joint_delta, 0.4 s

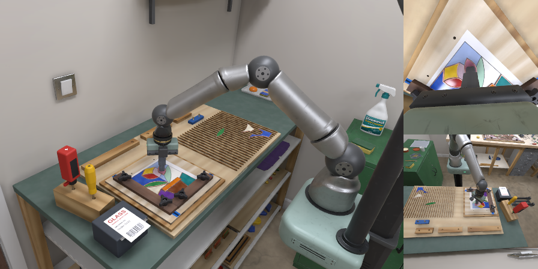R joints -12 48 17 81 -16 52 76, 603 232 51, 0 0 -100, -69 -73 0, 0. Torso joints 589. Base. Camera -21 929 762, 47 -72 -51, -80 -59 8

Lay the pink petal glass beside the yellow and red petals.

R483515498475501509509501
